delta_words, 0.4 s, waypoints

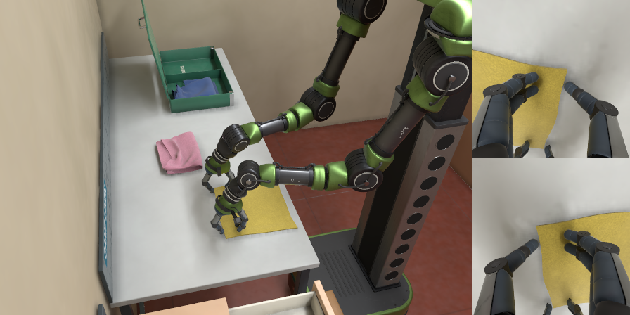R -54 1128 1156, 5 100 1, 98 -5 19, 40, tips 0 -29 146, 12 28 146, -12 28 146. L -13 1129 964, 4 100 1, -95 4 -30, 40, tips 0 29 146, 12 -28 147, -12 -28 147. Base. Camera 1953, 0 65 76, 100 -1 0

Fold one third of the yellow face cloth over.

R down 8 open 1t500500500i500500500m500500500 L right 1 down 11 close 1t500499500i500500500m500500500 B500500500
